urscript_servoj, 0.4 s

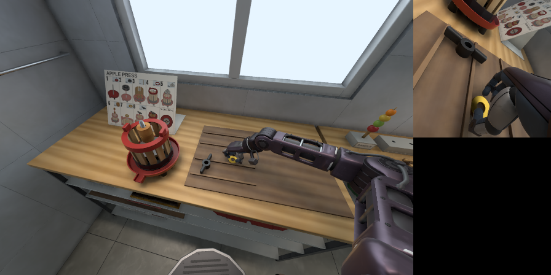R joints 71 54 -86 103 80 -44 -6, 497 -135 21, 0 -1 -100, 59 81 -1, 15, tips 13 20 90, 15 57 90, 5 38 54, -9 35 48, -18 34 44. Torso joints 602. Base. Camera 133 -6 526, 71 -3 -70, -4 -100 0
servoj([1.2361, 0.9473, -1.5093, 1.8024, 1.3939, -0.7748, -0.1082])
rq_move(208)
set_thumb([0.013, 0.020, 0.090])
set_index([0.015, 0.057, 0.090])
set_middle([0.005, 0.038, 0.054])
set_ring([-0.009, 0.035, 0.048])
set_little([-0.018, 0.034, 0.044])
set_torso([0.602])
set_base([0.000, 0.000, 0.0000])

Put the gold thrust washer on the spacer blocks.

servoj([1.2274, 0.9603, -1.5106, 1.8561, 1.2729, -0.7764, 0.0731])
rq_move(233)
set_thumb([0.015, 0.025, 0.090])
set_index([0.015, 0.050, 0.091])
set_middle([0.005, 0.037, 0.062])
set_ring([-0.009, 0.034, 0.055])
set_little([-0.018, 0.033, 0.050])
